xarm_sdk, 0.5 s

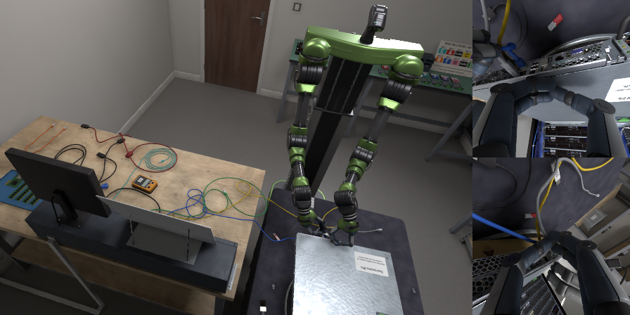R 655 13 917, 6 78 -62, -75 44 50, 0, tips 0 -7 145, 12 4 146, -12 6 146. L 724 78 941, 43 -17 -89, 38 92 1, 0, tips 0 6 128, 12 -3 127, -12 -3 130. Base. Camera 1466 -332 2107, -70 -11 -70, -24 97 8
right.set_servo_cartesian([655.3, 12.8, 916.7, 141.2, 37.6, -146.9])
right.set_gripper_position(0)
right.move_thumb(0.0, -7.3, 145.4)
right.move_index(11.5, 3.7, 146.5)
right.move_middle(-11.5, 6.1, 146.4)
left.set_servo_cartesian([724.3, 78.4, 940.7, 179.3, 27.7, 157.0])
left.set_gripper_position(0)
left.move_thumb(0.0, 5.8, 128.0)
left.move_index(11.5, -2.5, 126.6)
left.move_middle(-11.5, -2.9, 130.1)
base.move(0.0, 0.0, 0.0)

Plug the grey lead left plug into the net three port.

right.set_servo_cartesian([667.2, 9.6, 915.5, 141.3, 37.5, -147.0])
right.move_thumb(0.0, 14.8, 132.7)
right.move_index(11.5, -13.4, 137.0)
right.move_middle(-11.5, -10.9, 137.6)
left.set_servo_cartesian([723.0, 81.5, 931.1, 179.2, 27.4, 157.0])
left.move_thumb(0.0, 5.1, 127.7)
left.move_index(11.5, -3.6, 130.0)
left.move_middle(-11.5, -2.2, 129.6)
